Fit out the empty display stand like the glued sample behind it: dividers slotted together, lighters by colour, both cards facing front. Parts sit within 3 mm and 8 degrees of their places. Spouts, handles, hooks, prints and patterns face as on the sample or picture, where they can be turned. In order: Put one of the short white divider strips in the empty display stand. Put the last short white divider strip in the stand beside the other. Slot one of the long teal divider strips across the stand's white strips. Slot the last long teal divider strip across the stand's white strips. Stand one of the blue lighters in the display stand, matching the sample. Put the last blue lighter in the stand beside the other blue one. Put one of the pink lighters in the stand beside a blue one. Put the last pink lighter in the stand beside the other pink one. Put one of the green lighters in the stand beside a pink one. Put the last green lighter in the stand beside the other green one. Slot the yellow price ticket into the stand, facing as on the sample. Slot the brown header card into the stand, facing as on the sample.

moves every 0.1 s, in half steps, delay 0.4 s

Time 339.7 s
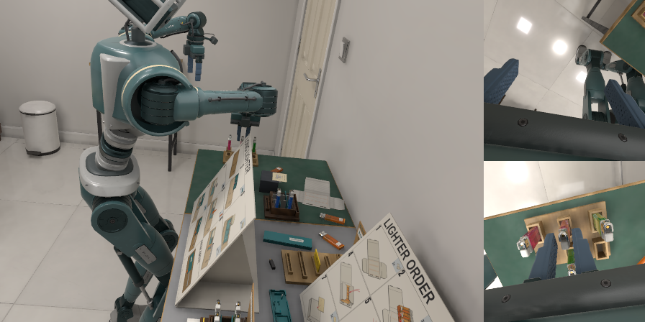C527 R516660602498599517600501504020e526588520 L463608640501600500536500407110e395580660

R502498500500500500486
hold
hold
hold
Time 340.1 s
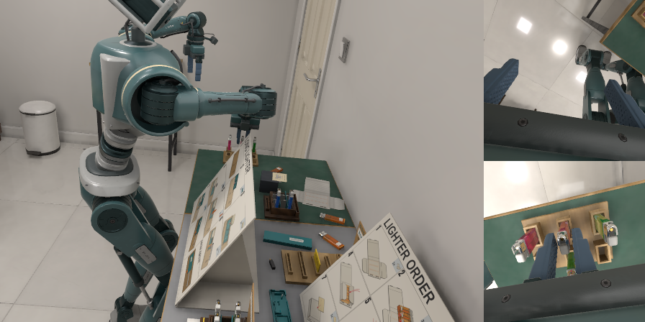C527 R516662602498599517600501504020e526589520 L463608640501600500536500407110e395580660

hold
hold
R498488500500500500504
R498472500
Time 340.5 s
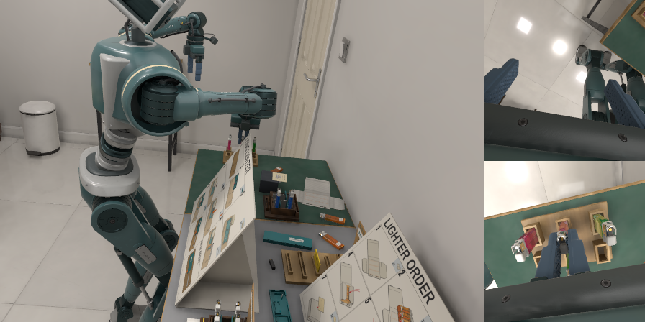C527 R516662602498599517600501504010e526589520 L463608640501600500536500407110e395580660

R500450500
R500432500
R502422496
R505424486500500500500
R517438461e520458454
